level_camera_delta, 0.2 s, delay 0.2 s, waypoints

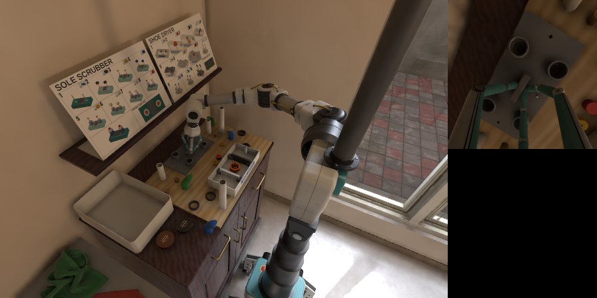R -187 978 1002, -15 99 8, 87 17 -47, 9, tips 0 -18 199, 4 6 197, -4 6 197. Base. Camera 1019, 0 69 72, 100 0 0

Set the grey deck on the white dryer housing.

R551448472500501501501t500519493i481486490m519486490 B500500500
